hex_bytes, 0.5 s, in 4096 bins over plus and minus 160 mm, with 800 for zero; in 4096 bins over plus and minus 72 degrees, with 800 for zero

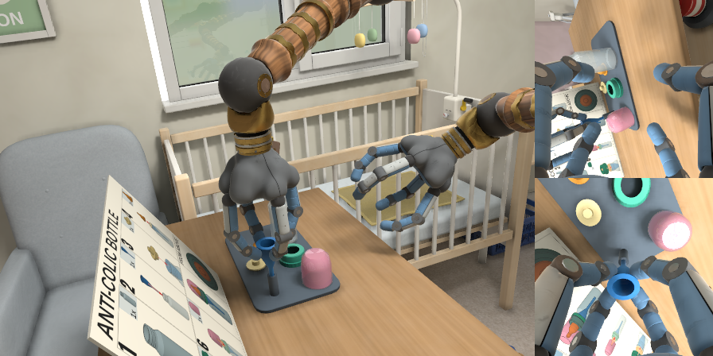R -45 382 624, 0 100 0, 50 0 -87, 29, tips 0 -25 179, 24 0 179, 0 23 179, -24 0 179. L 176 391 780, -81 57 11, 50 58 65, 104, tips 0 62 179, 61 0 179, 0 -61 179, -62 0 178. Camera 497, -4 38 93, 99 12 0

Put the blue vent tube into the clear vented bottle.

90E6AA3DB7FB8067B5ED580080080080080080080080080080080080080080080080080080077B800800800800800800800800800800800800
